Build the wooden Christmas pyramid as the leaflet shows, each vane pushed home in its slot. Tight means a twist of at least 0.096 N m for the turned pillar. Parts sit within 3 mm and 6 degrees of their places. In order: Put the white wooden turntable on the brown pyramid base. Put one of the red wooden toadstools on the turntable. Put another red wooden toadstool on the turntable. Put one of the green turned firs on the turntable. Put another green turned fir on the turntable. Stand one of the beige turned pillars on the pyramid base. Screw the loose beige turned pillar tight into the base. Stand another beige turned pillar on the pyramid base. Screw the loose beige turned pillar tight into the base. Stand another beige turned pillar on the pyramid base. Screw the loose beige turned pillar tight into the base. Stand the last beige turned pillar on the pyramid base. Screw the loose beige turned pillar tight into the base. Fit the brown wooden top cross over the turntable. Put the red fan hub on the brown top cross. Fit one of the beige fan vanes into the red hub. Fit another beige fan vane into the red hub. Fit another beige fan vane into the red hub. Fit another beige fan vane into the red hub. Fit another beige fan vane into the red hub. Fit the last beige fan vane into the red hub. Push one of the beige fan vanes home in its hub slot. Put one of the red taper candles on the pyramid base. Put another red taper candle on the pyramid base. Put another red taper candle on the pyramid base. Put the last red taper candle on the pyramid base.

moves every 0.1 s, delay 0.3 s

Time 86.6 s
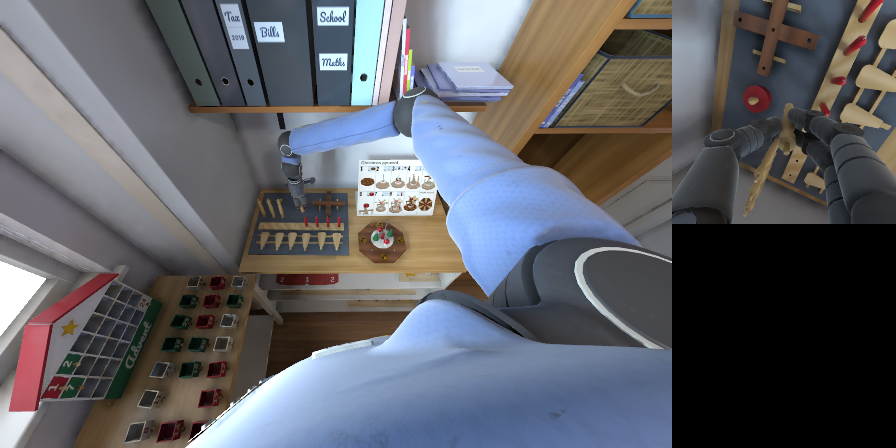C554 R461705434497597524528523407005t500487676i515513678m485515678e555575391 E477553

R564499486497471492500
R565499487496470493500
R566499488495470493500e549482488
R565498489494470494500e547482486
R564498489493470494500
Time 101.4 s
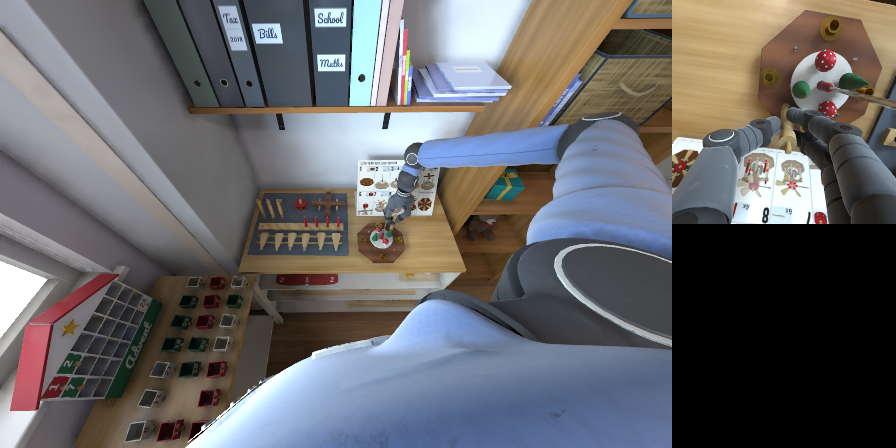C554 R572715412500600499400500500004t500486677i515512678m485512678e645573356 E477553

R498498497500550499500
R498499497501550500500e501505498
R498499498501550500500
R498498498500550500500
R498499498500550500500
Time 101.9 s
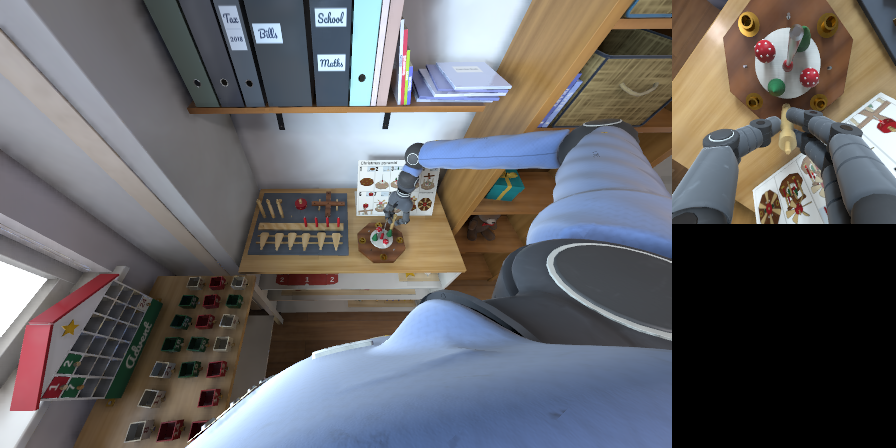C554 R572715412500600499439501579004t500486677i515512678m485512678e646576354 E477553

R498499498500549500500e500504499
R498498498500535500500t500507497i500496498m500494498
R499498498500516500500t500501499i500501500m500500499
Rt500496500i500505500m500505500
Rt500494500i500506500m500506500
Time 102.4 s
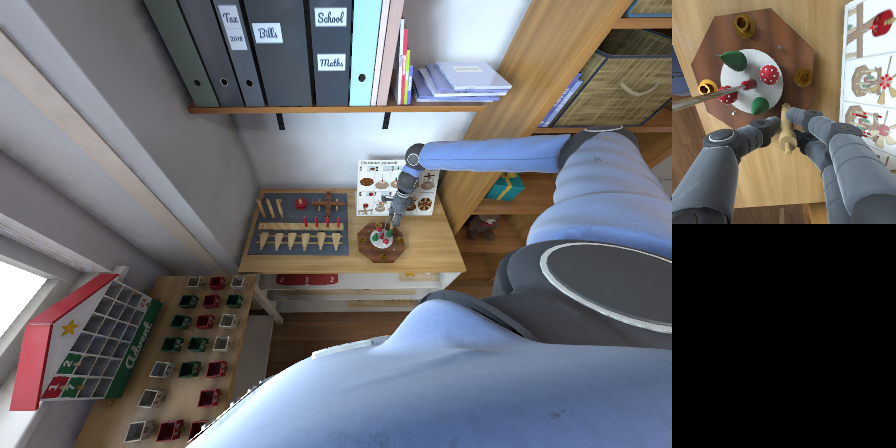C554 R571715411499600500525500597004t500486676i515512678m485512678e647578353 E477553

Rt500494500i500506500m500505500
Rt500497500i500505500m500504500
Ri500502501m500501500
Rt500498500i500502500m500502500
R499498499500486500500i500501500
